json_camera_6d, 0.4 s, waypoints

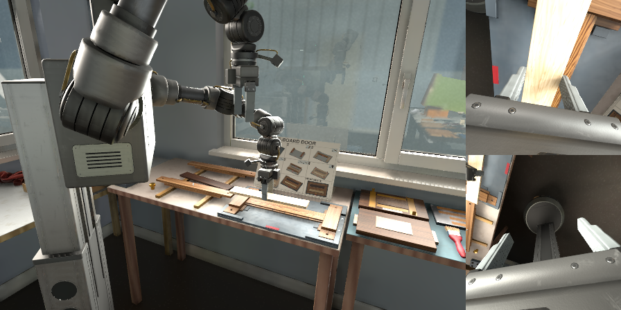R 27 -111 736, 0 95 30, 22 29 -93, 110. L 144 163 1152, 1 96 29, 46 -26 85, 57. Base. Camera 593, 0 -95 -30
{"right": {"position": [0.027, -0.111, 0.736], "rotation": [0.976, -0.061, 0.208, 0.217, 0.294, -0.931], "gripper": 0.110}, "left": {"position": [0.144, 0.163, 1.152], "rotation": [-0.887, -0.126, 0.445, 0.462, -0.263, 0.847], "gripper": 0.057}, "base": [0.000, 0.000, 0.000]}

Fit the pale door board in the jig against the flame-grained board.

{"right": {"position": [0.027, -0.110, 0.736], "rotation": [0.976, -0.061, 0.208, 0.217, 0.295, -0.931], "gripper": 0.110}, "left": {"position": [0.182, 0.206, 1.102], "rotation": [-0.891, -0.123, 0.437, 0.454, -0.265, 0.851], "gripper": 0.047}, "base": [0.000, 0.000, 0.000]}
